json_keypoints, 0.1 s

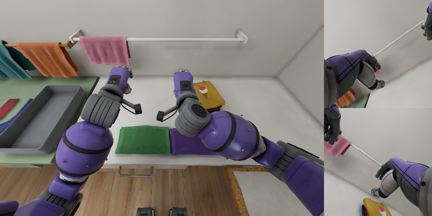R 515 -61 1034, 70 -1 -72, 72 0 70, 37, tips 15 21 124, 21 73 125, 4 73 125, -13 74 121. L 518 133 1044, 64 1 -77, -77 -1 -64, 38, tips 15 -20 124, 21 -73 125, 4 -73 125, -12 -74 122. Base. Head 0 52. Camera 141 0 1356, 62 0 -78, 0 -100 0
{"right": {"points": [431.7, -60.8, 1120.1, 495.0, -61.4, 1014.2, 536.0, -61.3, 1054.2], "thumb": [15.2, 20.8, 123.9], "index": [20.9, 73.1, 125.3], "middle": [4.3, 73.1, 124.9], "ring": [-12.8, 74.0, 121.3]}, "left": {"points": [441.2, 131.8, 1135.8, 495.7, 132.7, 1025.1, 540.1, 133.2, 1062.1], "thumb": [15.2, -20.4, 124.4], "index": [21.3, -73.2, 125.4], "middle": [4.0, -73.3, 125.3], "ring": [-12.2, -74.0, 121.7]}, "base": [0.0, 0.0, 0.000], "head": [0.000, 0.902]}

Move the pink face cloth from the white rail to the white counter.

{"right": {"points": [451.1, -66.7, 1136.2, 520.3, -67.4, 1034.1, 558.9, -67.3, 1076.2], "thumb": [15.3, 20.7, 123.9], "index": [20.9, 73.4, 125.2], "middle": [4.2, 73.5, 124.9], "ring": [-12.8, 74.3, 121.3]}, "left": {"points": [461.9, 126.6, 1155.7, 521.4, 126.6, 1047.6, 563.9, 126.9, 1086.2], "thumb": [15.4, -20.6, 124.9], "index": [21.2, -72.8, 125.6], "ring": [-12.2, -74.3, 121.7]}, "head": [0.000, 0.903]}
